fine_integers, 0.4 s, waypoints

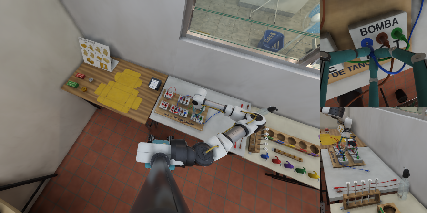R 380 -328 101, -28 -14 -95, -85 -43 31, 6, tips 0 -13 201, 6 4 199, -6 4 199. Base. Camera 33 -6 1159, 36 3 -93, 8 -100 -1
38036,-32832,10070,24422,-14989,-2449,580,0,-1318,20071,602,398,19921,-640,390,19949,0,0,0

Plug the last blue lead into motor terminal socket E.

37772,-32837,9328,24432,-14990,-2441,0,0,-485,19826,293,-75,19734,-269,-304,19704,0,-4,-1
